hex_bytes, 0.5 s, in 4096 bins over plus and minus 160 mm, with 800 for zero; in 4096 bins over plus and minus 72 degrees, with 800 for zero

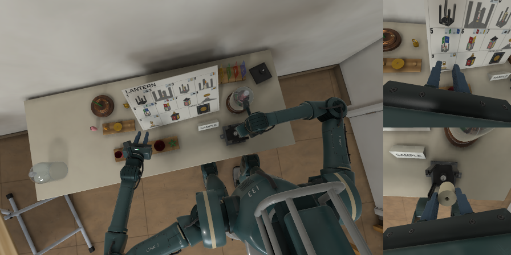R 238 981 101, 0 100 -2, 88 1 47, 36. L -215 974 76, 7 64 77, 100 -2 -8, 24. Base. Camera 1922, 0 99 11, 100 0 0

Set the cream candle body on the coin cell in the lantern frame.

80C77D9358038027EEB3F800800800800800800C7D800800800
